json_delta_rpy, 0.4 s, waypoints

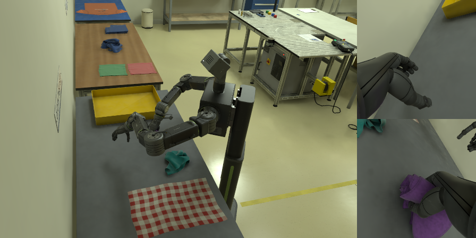R 428 -28 15, 0 -1 -100, 32 95 -1, 12, tips 14 30 102, 18 55 105, 3 55 104, -11 53 102, -23 54 92. L 558 204 129, 4 1 -100, -100 -2 -4, 64, tips 12 -1 104, 18 -77 105, 3 -78 105, -10 -77 102, -23 -79 90. Base. Camera -56 1481 1236, 18 -81 -56, -96 -25 6

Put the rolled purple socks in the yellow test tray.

{"right": {"position": {"x": 1.5, "y": -3.7, "z": 63.8}, "grip": 0.15, "thumb": {"thumb_x": -1.3, "thumb_y": -2.6, "thumb_z": 1.1}, "index": {"index_x": -0.2, "index_y": -2.4, "index_z": -0.6}, "middle": {"middle_x": 1.0, "middle_y": -1.5, "middle_z": 0.1}, "ring": {"ring_x": 0.0, "ring_y": -4.1, "ring_z": -0.1}, "little": {"little_x": 0.4, "little_y": -3.0, "little_z": 0.0}}, "left": {"position": {"x": -0.1, "y": 0.2, "z": 0.2}, "thumb": {"thumb_x": 0.1, "thumb_y": 0.1, "thumb_z": 0.0}, "index": {"index_x": 0.0, "index_y": 0.4, "index_z": -0.1}, "middle": {"middle_x": 0.0, "middle_y": 0.3, "middle_z": 0.0}, "ring": {"ring_x": 0.0, "ring_y": -0.2, "ring_z": 0.0}, "little": {"little_x": 0.0, "little_y": -0.3, "little_z": 0.2}}, "base": {"forward": 0.0, "left": 0.1, "turn_left": 0.0}}
